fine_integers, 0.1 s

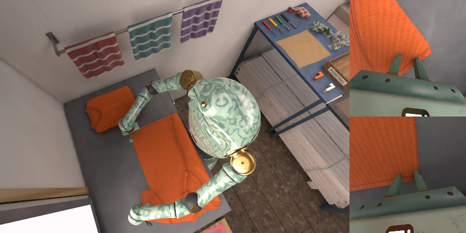R 494 -251 795, 0 0 -100, 100 1 0, 33. L 620 222 795, 0 0 -100, 100 0 0, 33. Base. Camera 401 187 1996, -18 -32 -93, -89 46 1
49420,-25116,79452,22144,22267,22,3274,62007,22180,79456,-22209,-22184,65,3347,0,0,0

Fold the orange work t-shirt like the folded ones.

49063,-25019,79200,22151,22269,12,2863,61657,22176,79199,-22169,-22150,139,2858,22,-1,0
